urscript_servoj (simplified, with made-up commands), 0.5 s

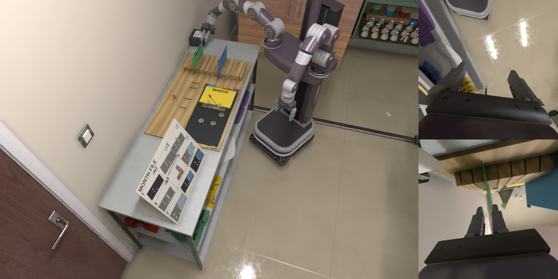R joints 84 66 14 54 -120 -92 40, 301 -615 130, 82 45 -34, -49 87 -3, 20. L joints 7 9 39 98 0 33 -7, 403 228 114, 0 0 -100, 0 100 0, 94. Torso joints 685. Base. Camera 1416 864 1482, -34 -47 -81, -75 65 -6
right: servoj([1.4627, 1.1481, 0.2382, 0.9419, -2.0886, -1.5977, 0.6992])
right: rq_move(201)
left: servoj([0.1186, 0.1616, 0.6830, 1.7166, 0.0007, 0.5814, -0.1195])
left: rq_move(0)
set_torso([0.685])
set_base([0.000, 0.000, 0.0000])

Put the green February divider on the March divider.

right: servoj([1.4413, 1.2130, 0.2418, 0.9034, -2.0834, -1.5673, 0.6703])
left: servoj([0.1181, 0.1619, 0.6830, 1.7164, -0.0007, 0.5813, -0.1176])
set_base([0.000, 0.000, -0.0003])
